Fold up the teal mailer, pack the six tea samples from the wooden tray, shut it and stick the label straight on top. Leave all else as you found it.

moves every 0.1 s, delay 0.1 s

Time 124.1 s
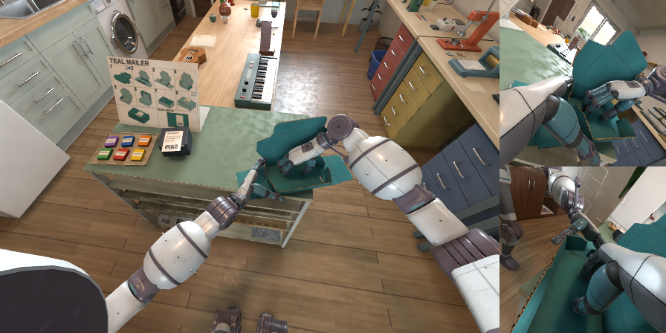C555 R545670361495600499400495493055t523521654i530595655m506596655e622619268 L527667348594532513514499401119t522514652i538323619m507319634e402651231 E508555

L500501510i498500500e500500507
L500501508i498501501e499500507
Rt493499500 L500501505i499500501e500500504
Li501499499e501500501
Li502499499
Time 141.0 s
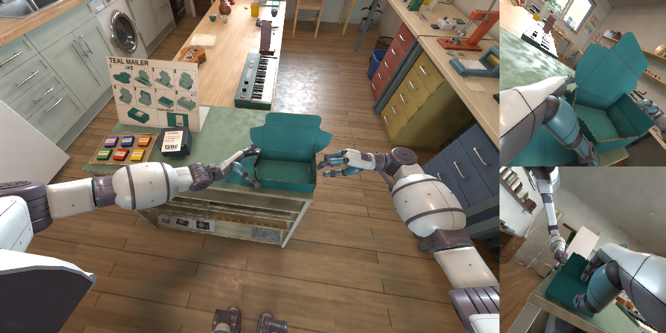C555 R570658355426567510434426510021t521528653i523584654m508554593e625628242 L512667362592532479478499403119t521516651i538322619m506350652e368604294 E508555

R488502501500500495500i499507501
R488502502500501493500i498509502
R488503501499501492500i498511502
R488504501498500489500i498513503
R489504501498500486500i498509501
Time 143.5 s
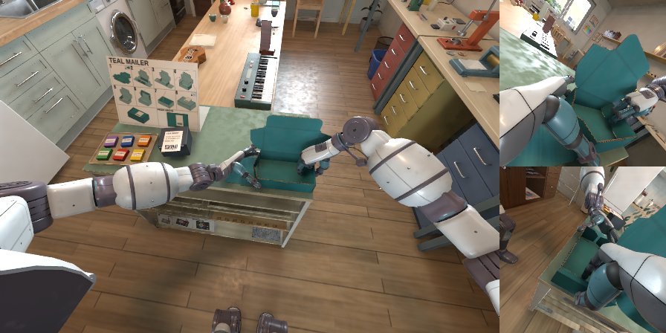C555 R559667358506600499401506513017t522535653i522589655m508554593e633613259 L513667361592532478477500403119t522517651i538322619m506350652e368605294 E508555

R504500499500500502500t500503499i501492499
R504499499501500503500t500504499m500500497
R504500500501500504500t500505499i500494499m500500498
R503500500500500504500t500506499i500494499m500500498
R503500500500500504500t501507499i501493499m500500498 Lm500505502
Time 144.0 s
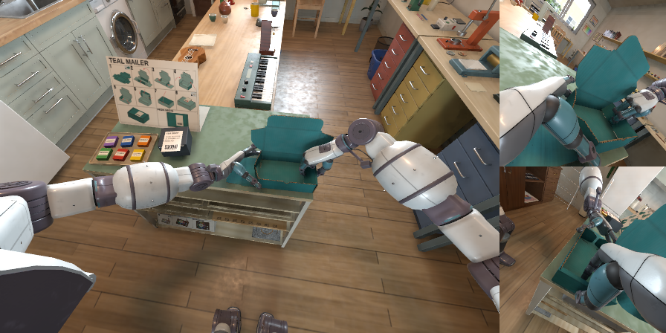C555 R561667357501600500401501513012t522537653i523584654m509555589e634613257 L513667361592532478477500403119t522516651i538322619m506351652e368605294 E508555

R503500500501500509500t501508498i501492499 Lm500506502
R504499499502500515500t501509498i501491499 Lm500507502
R505499499502500518500t501511497i501491498m500499499 Lm500507502
R506499500502500517500t501512497i501491498m500499499
R503500500502500511500t501512497i502490498 Lm500507502
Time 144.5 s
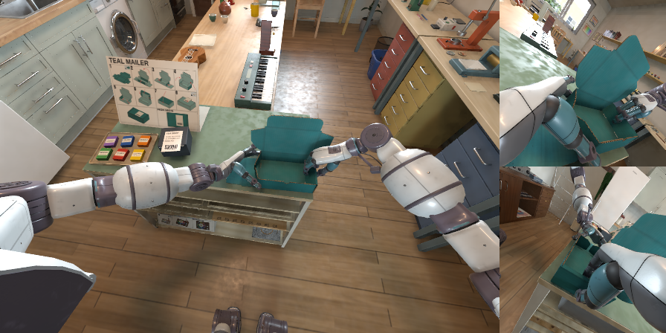C555 R562667357479598502403479513006t522541652i523579654m509555587e634616251 L513667361592532478477500403119t522517651i538322619m506352653e368605294 E508555

R500500500501500503500t501511497m500500499
R497500501499500493500t501512497i502490498
R495502500497500486500t501513496i501490497m500500499
R494502500497500482500t501514496i501490497m500500499
R494502500498500483500t501515495i501489496e503488517
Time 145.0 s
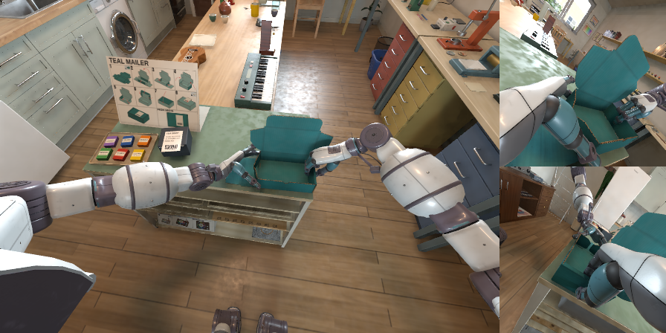C555 R562667357486599501402486513000t523545652i524573653m509554584e634616252 L512667362592532478477500403119t521518650i538322619m506353653e368604294 E508555

R496501501499500489500t501516495
Rt502518494i502489496m500500499
R499501500t502519494i502489497
Rt502519493i502489496
Rt502520493i502488497
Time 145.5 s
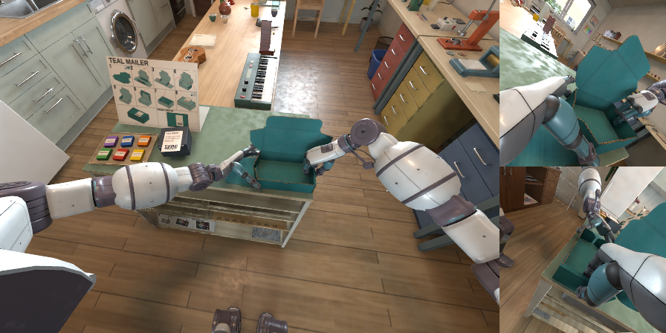C555 R562667357499600500401499513000t523546652i525570652m509555583e635613256 L512667362592532479477500403119t521518650i538322619m506353653e368604294 E508555

Ri502487496m500500499
R500502500t502519493m500501498
R501504500500499500500t501514495i501492497m500501497
R501507500t500510497i500496499m500501497
R501509500t500507498i500498500
R500509500t500505499i500499500
Rt500504499i500500499m500500499
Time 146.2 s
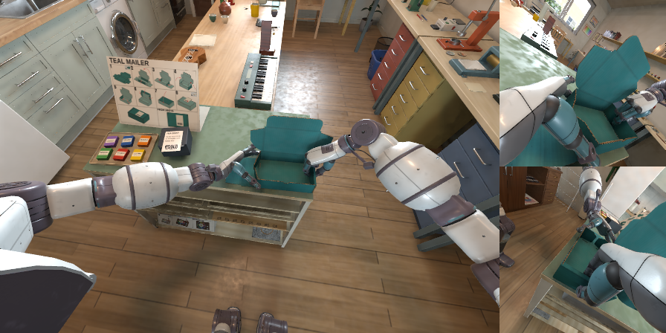C555 R562668358499600500401499512000t523547652i524572654m509556579e635613256 L512667362592532479477500403119t521518650i538322619m506353653e368605294 E508555

Rt501503499i500501500
Rm500499501
Rt501503499i500501500
R501506500499500500500t499503500i500499500m500499502 Lt501499501i499503503m500505501
Rm500499503 Lt500508496i496505504m500496496
Rt499503499 Lt501518489i494513509m499492488
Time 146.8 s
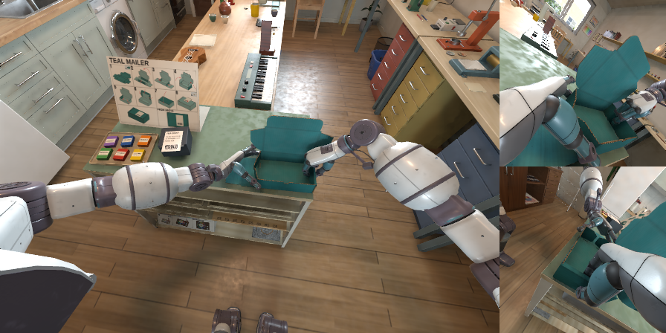C555 R562668358500600500401500512000t523545653i524573654m509557577e635613257 L513667362592532479478500403119t522519650i537324621m507353652e368605294 E508555

Rt499504499i500498500 Lt500522483i494514508m499490483
Rt499505499i500497500 Lt498519485i496510506m499491486
Lt499511489i498506502m500495491
Rt500505499 Li499502501m500496494
Ri501497499
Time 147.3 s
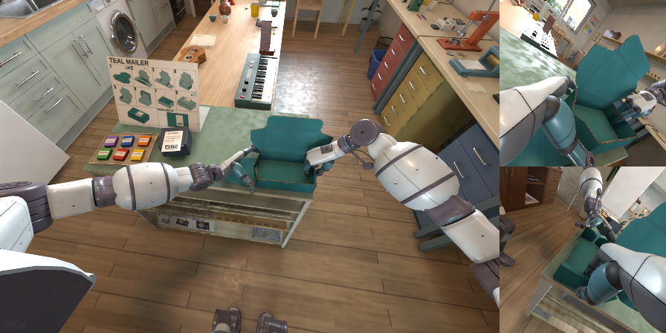C555 R562668358500600500401500512000t522545653i524572654m509556578e635613257 L513667361592532478477500403119t521544632i530340630m506342634e368605294 E508555

hold
Ri500498499m500499503 L498500501
Rt500503499i500499500m500499504 L488497503500497502500
Rm500499505 L475494504500494503500
Rt499502499i500499500m500499506 L467491504501494504500
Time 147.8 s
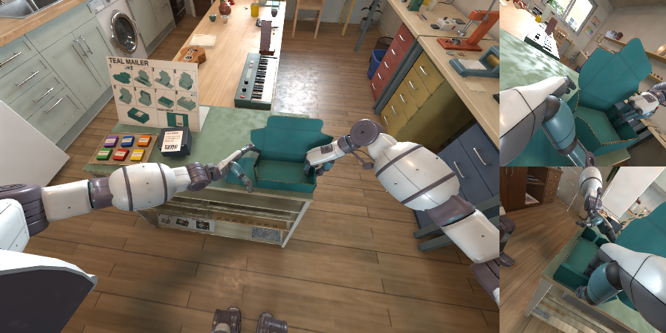C555 R562668357500600501401499512000t522545653i524573654m509556578e635613256 L509666362592534481480499402119t521544630i530340630m506340631e366605292 E508555

Ri500500499m500499507 L463487506501494506500
Rm500499507 L458479507501496510500
Rt500502500m500499508 L455472506502498513500
Rt500501500 L457469507502500514500
Ri500499500m499500507 L465476505501500512500
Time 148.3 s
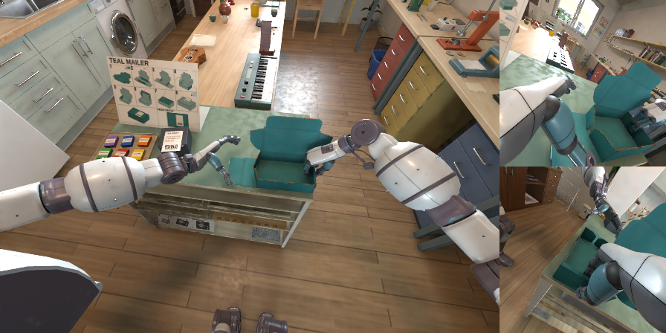C555 R562668358499600501401499512000t522545653i524574654m509554581e635613256 L487656366586550490488500401119t521544630i530340630m506340631e352595281 E508555

R500511500m499501507 L480486504501500507500
R500514499i500500501 L494497501
R501516499
R501519499 L501500503
R501520499m500500508
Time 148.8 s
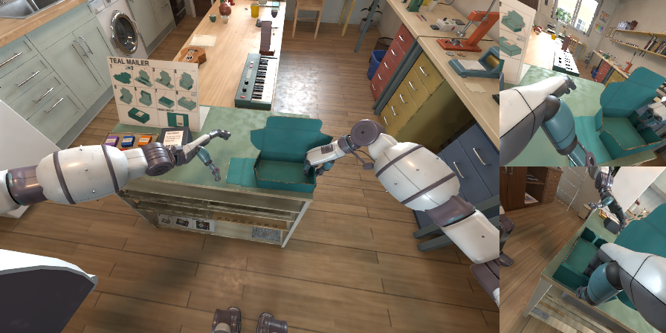C555 R562668358499600502401499512000t522545653i524574655m509554580e635613257 L479651367582557490488500401119t521544630i530340630m506340631e346583281 E508555

R501521499m500500509
R501521499
R502521499m500500510
hold
R502520499
R502516499
R502511499
R502508499
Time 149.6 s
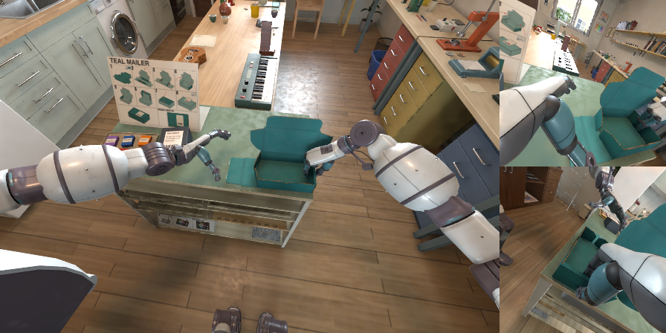C555 R562668358499600502401499512000t522544653i524574655m509554579e635613257 L479651367582557490488500401119t521544630i530340630m506340631e346582281 E508555

R501506499
R501506499t500502500i500499500
hold
Rt500502500
Ri500498499
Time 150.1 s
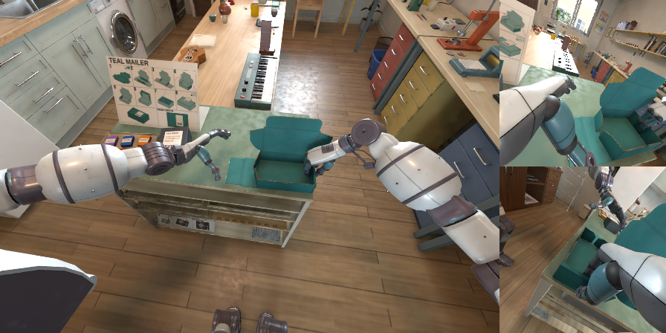C555 R562667358499600501401499512000t522545653i524574655m509553583e635613256 L479650367582557490488500401119t521544630i530340630m506340631e346582281 E508555

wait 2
L500503501
hold
L501502501
hold
Rt499502499
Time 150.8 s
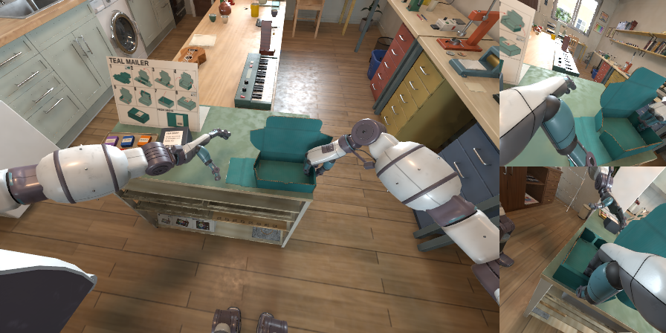C555 R562667358499600501401499512000t522546653i524574655m509554584e635613256 L479651367582557490488500401119t521544630i530340630m506340631e346582281 E508555

hold
Lt500499501i500501502
Rt500502500 Lt500494507i500507509m500504505
Lt503485514i500516516m500508510
Lt496476518i500526520m500518517
Rt500502499 Lt499477514i500521513m500522516
Lt502484508i500512506m500516511
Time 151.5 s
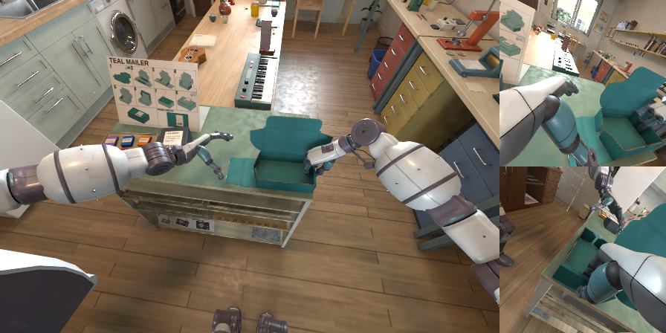C555 R562667358499600501401499512000t521546654i524574655m509554584e635613256 L479651367582557490488500401119t522531644i530354645m506348641e346582281 E508555

Lt502491504i500508504m500509506
Li500504502m500508504
hold
R500506500
R500503500
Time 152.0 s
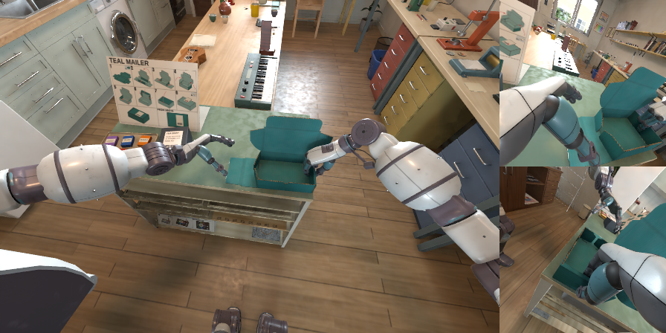C555 R562667358499600501401499512000t522546653i524574655m509554584e635613256 L479651367582557490488500401119t521514652i530369653m506368654e346582281 E508555

R500501500499499500500
R500499500
R500498500
hold
hold
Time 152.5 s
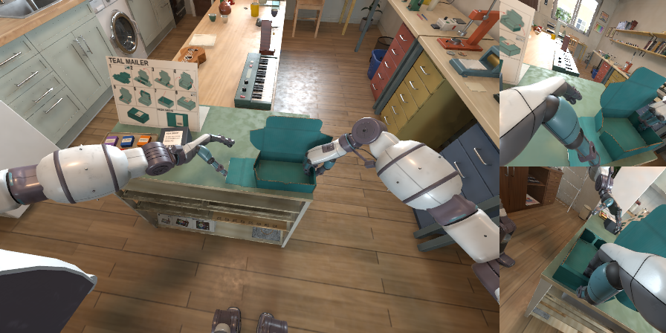C555 R562666357499600500401499512000t521546653i524574655m509554588e635612256 L479651367582557490488500401119t521513652i530370653m506370655e346582280 E508555

hold
hold
hold
hold
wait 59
R499498500t501502500
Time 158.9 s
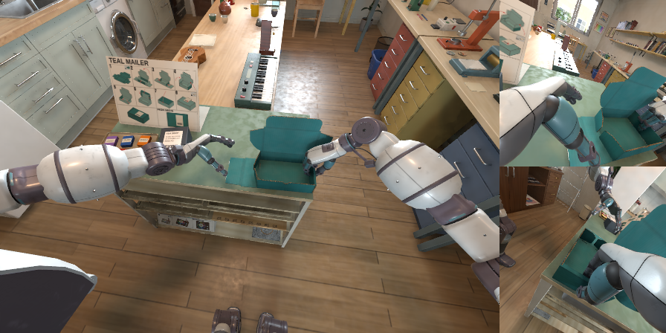C555 R562666357499600500401499512000t521546653i524574655m509554588e635612256 L479651367582557490488500401119t521513652i530370653m506370655e346582281 E508555

R499496500t500501500i500499500
R498495500t500499500i500501500
R498496500
R498497500t500499500i500501500
Rt500499500i500502500
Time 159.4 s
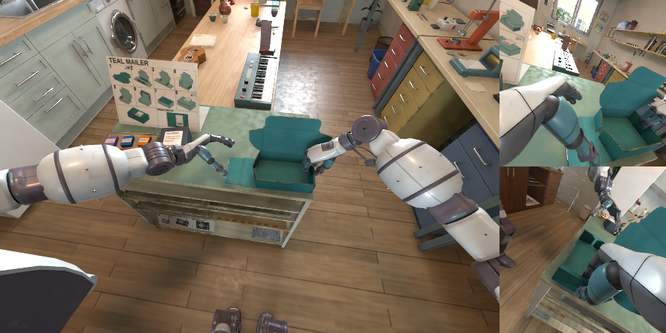C555 R562664357499600500401499511000t522545653i524575655m509554589e635612257 L479651367582557490488500401119t521513652i530370653m506370655e346582281 E508555

Rt500498500i500503500
Rt500494500i499505500
Rt500492500i499505500m500500502
Rt500492500m500500503
Rt500497500i499502500
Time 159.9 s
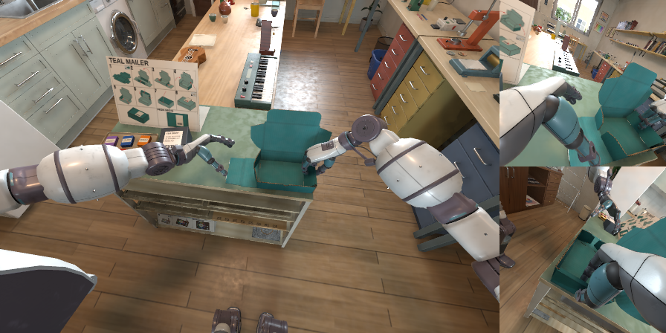C555 R561664357499600500401499511010t521537653i523582655m509554590e635612257 L479651367582557490488500401119t521513652i530370653m506370655e346582281 E508555

R500500500m500500502
Rt500501500
Rt500501500m500500501
Ri500499499
hold
